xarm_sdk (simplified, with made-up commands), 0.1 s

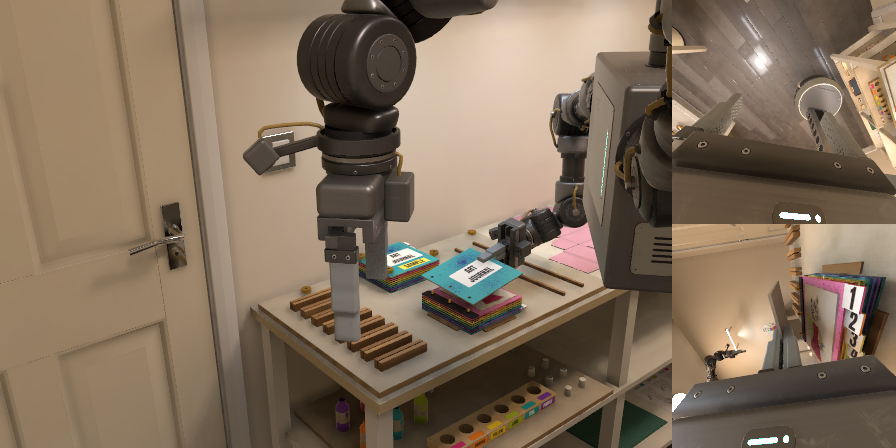R 310 -391 895, 62 77 -14, -2 -16 -99, 2. L 383 501 1247, 0 0 -100, 0 -100 0, 110. Base. Camera 258 1029 1521, 25 -90 -35, -97 -25 -4
right.set_servo_cartesian([309.5, -391.4, 894.6, -98.0, -4.8, -38.0])
right.set_gripper_position(16)
left.set_servo_cartesian([383.4, 500.6, 1247.5, 180.0, 0.0, 0.0])
left.set_gripper_position(850)
base.move(0.0, 0.0, 0.0)

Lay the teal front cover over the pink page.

right.set_servo_cartesian([306.5, -390.1, 879.3, -96.9, -4.1, -39.1])
right.set_gripper_position(0)
left.set_servo_cartesian([383.6, 501.3, 1247.1, 180.0, 0.0, 0.0])
base.move(-0.3, 0.0, 0.0)
